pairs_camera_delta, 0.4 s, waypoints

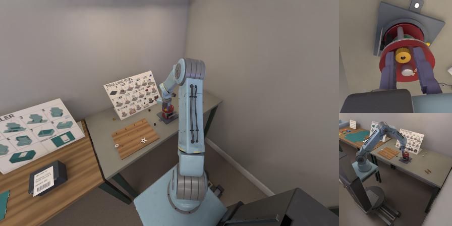R -19 -27 880, 0 71 70, -92 -28 29, 25. Base. Camera 1512, 0 -72 -70

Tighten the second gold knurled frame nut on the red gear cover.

position x=+0 y=+0 z=+0 grip=-11 | base forward=+0 left=+0 turn_left=+0.0
